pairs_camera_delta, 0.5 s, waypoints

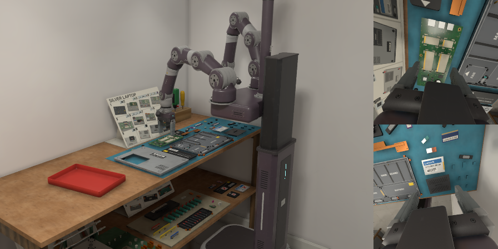R 247 -144 2437, 0 96 29, 61 -24 76, 94. L -117 45 2308, 0 96 29, 79 18 -59, 79. Base. Camera 785, 0 -95 -30

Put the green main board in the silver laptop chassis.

R: position x=+0 y=+0 z=+0 | L: position x=+0 y=+34 z=+10 | base forward=+0 left=+0 turn_left=+0.0
